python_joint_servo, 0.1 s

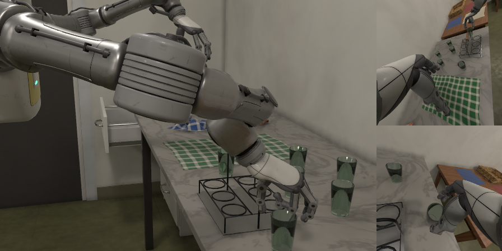R joints 57 67 -72 103 -141 64 -72, 639 -318 901, 16 20 -97, 78 -63 0, 75, tips 11 5 134, 25 97 136, 7 96 135, -11 43 71. L joints 47 78 -26 107 100 -73 -13, 620 374 1163, 0 0 -100, -63 78 0, 104, tips 9 10 133, 25 -112 135, 6 -113 135, -11 -113 131. Torso joints 787. Base. Camera 216 -1063 1319, 26 93 -26, 96 -27 0
right.servo_j([1.002, 1.178, -1.261, 1.797, -2.470, 1.114, -1.259])
right.gripper.move(0.075)
right.move_thumb(0.011, 0.005, 0.134)
right.move_index(0.025, 0.097, 0.136)
right.move_middle(0.007, 0.096, 0.135)
right.move_ring(-0.011, 0.043, 0.071)
left.servo_j([0.826, 1.361, -0.450, 1.864, 1.752, -1.270, -0.228])
left.gripper.move(0.104)
left.move_thumb(0.009, 0.010, 0.133)
left.move_index(0.025, -0.112, 0.135)
left.move_middle(0.006, -0.113, 0.135)
left.move_ring(-0.011, -0.113, 0.131)
torso.move(0.787)
base.move(0.000, 0.000, 0.000)

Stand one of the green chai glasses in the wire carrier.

right.servo_j([0.980, 1.156, -1.268, 1.779, -2.507, 1.105, -1.239])
right.gripper.move(0.072)
right.move_thumb(0.011, 0.005, 0.133)
right.move_index(0.025, 0.095, 0.136)
right.move_middle(0.007, 0.095, 0.135)
left.servo_j([0.825, 1.361, -0.450, 1.865, 1.752, -1.270, -0.228])
